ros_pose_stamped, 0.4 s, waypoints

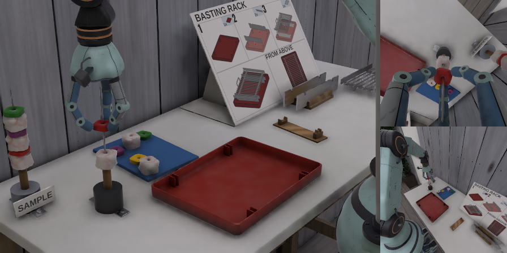R 421 321 182, -1 0 -100, 100 9 -1, 33, tips 0 -24 146, 21 12 146, -21 13 145. Base. Camera -360 940 618, 61 -67 -41, -74 -67 -1
pose: {position: {x: 0.4210, y: 0.3210, z: 0.1823}, orientation: {x: -0.674, y: -0.739, z: 0.002, w: 0.003}}
gripper: {position: 0.0326}
thumb: {thumb_x: 0.0000, thumb_y: -0.0243, thumb_z: 0.1459}
index: {index_x: 0.0208, index_y: 0.0120, index_z: 0.1456}
middle: {middle_x: -0.0213, middle_y: 0.0125, middle_z: 0.1453}
base: {forward: 0.0000, left: 0.0000, turn_left: 0.000}

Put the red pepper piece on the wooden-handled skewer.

pose: {position: {x: 0.4203, y: 0.3208, z: 0.1649}, orientation: {x: -0.674, y: -0.739, z: 0.000, w: 0.002}}
gripper: {position: 0.0177}
thumb: {thumb_x: 0.0000, thumb_y: -0.0197, thumb_z: 0.1447}
index: {index_x: 0.0145, index_y: 0.0081, index_z: 0.1435}
middle: {middle_x: -0.0155, middle_y: 0.0093, middle_z: 0.1433}
base: {forward: -0.0001, left: 0.0000, turn_left: 0.000}
